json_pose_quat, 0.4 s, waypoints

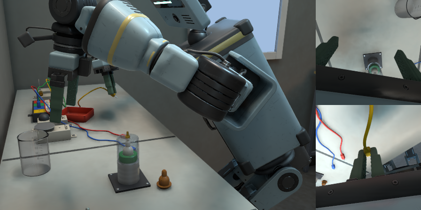R 447 -35 985, -23 20 -95, -34 -93 -11, 10. L 483 469 1075, 17 1 -99, 0 -100 -1, 110. Base. Camera 295 1112 1273, -2 -96 -29, -100 2 1
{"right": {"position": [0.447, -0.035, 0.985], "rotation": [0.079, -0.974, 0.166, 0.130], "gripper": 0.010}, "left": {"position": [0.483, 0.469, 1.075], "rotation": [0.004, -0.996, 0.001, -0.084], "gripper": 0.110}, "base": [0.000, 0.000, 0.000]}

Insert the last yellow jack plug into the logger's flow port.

{"right": {"position": [0.568, -0.048, 1.001], "rotation": [0.059, -0.991, 0.090, -0.076], "gripper": 0.000}}
